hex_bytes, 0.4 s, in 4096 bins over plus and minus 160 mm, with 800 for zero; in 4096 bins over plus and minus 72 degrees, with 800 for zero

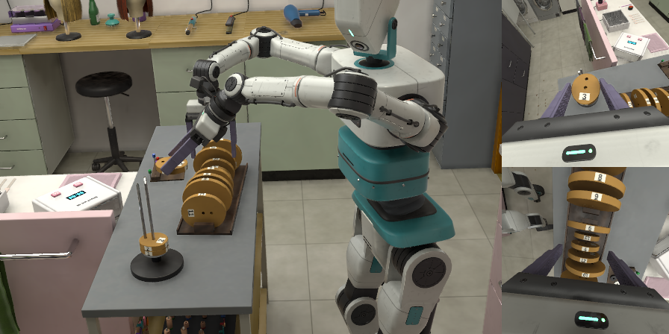R -160 853 1812, 0 100 -2, -100 0 7, 112. L -232 694 1441, -70 71 8, 12 0 99, 70. Base. Camera 994, -2 45 89, 100 6 0

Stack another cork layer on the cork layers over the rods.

7C680381D7F77E482A2058008008008008008008D8800800800
